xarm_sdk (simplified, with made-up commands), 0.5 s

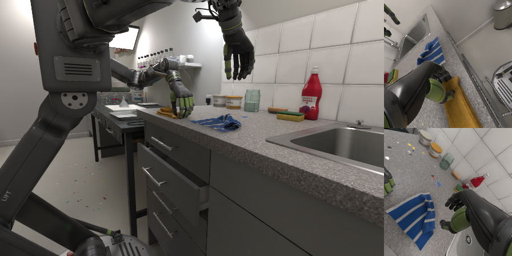R 449 -279 1083, 1 0 -100, 94 33 1, 38, tips 15 20 124, 21 74 125, 4 73 126, -12 74 122, -28 76 109. L 369 -56 926, -1 4 -100, -8 100 4, 28, tips 15 -26 124, 21 -71 126, 4 -67 126, -12 -68 121, -28 -69 109. Base. Camera -19 -759 1052, 53 82 -22, 84 -54 2
right.set_servo_cartesian([449.4, -279.0, 1082.6, 179.6, 0.2, 109.2])
right.set_gripper_position(340)
right.move_thumb(15.0, 20.0, 124.1)
right.move_index(21.2, 73.6, 125.2)
right.move_middle(3.7, 73.3, 125.6)
right.move_ring(-12.3, 74.0, 121.9)
right.move_little(-27.6, 75.7, 108.9)
left.set_servo_cartesian([368.8, -55.8, 926.1, 177.5, -0.2, -175.1])
left.set_gripper_position(247)
left.move_thumb(15.1, -25.9, 124.2)
left.move_index(21.5, -71.0, 125.9)
left.move_middle(4.0, -66.6, 125.5)
left.move_ring(-12.1, -68.4, 121.3)
left.move_little(-27.6, -68.9, 109.1)
base.move(0.0, 0.0, 0.0)

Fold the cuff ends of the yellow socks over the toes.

right.set_servo_cartesian([449.6, -279.0, 1082.6, 179.6, 0.2, 109.2])
right.set_gripper_position(339)
right.move_thumb(14.7, 19.4, 124.2)
right.move_index(21.0, 73.7, 125.7)
right.move_middle(3.8, 72.7, 125.2)
right.move_ring(-12.1, 73.9, 122.1)
right.move_little(-27.5, 75.7, 108.9)
left.set_servo_cartesian([368.5, -45.8, 921.4, 176.8, -0.3, -175.2])
left.set_gripper_position(103)
left.move_thumb(14.6, -32.8, 124.7)
left.move_index(21.4, -60.6, 125.1)
left.move_middle(4.0, -55.0, 125.6)
left.move_ring(-12.1, -60.7, 121.3)
left.move_little(-27.8, -59.2, 109.1)
base.move(0.1, 0.2, 0.0)
